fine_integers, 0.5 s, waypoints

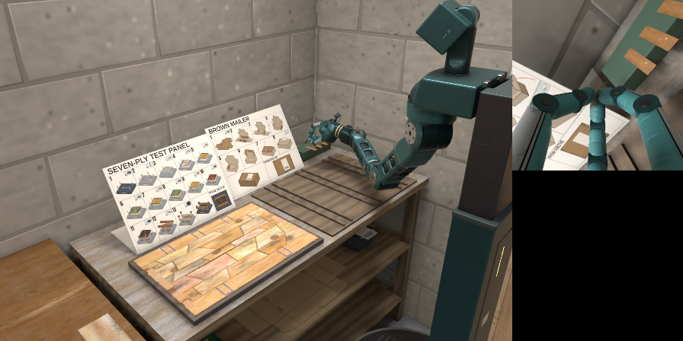R 718 -278 131, 86 -2 -51, -51 -4 -86, 3, tips 0 -11 152, 8 5 151, -8 4 152. Base. Camera -427 1156 867, 65 -62 -44, -70 -71 -3
71819,-27763,13052,-16289,15773,-9423,335,0,-1149,15228,819,473,15143,-777,449,15155,0,0,0

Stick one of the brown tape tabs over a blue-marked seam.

75961,-17822,20052,-14675,14367,-11389,220,0,-1138,15201,801,499,15166,-715,428,15118,0,0,4
